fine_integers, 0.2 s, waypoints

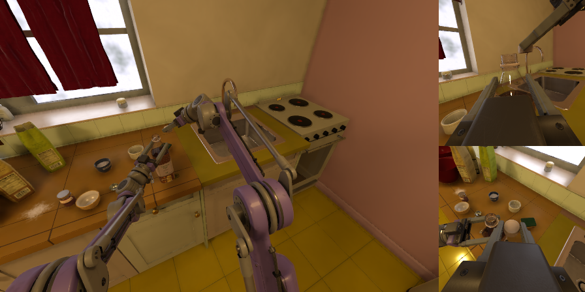R 729 -137 293, 63 51 -58, 63 -77 0, 35. L 726 -81 218, 74 -65 17, -65 -76 -1, 62. Camera 34 -40 698, 70 -36 -61, -46 -89 0
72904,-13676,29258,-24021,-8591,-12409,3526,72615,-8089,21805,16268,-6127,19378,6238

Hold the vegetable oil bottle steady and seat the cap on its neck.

72454,-10383,30209,-22702,-10280,-11838,2543,72621,-8089,21790,16277,-6120,19364,5633
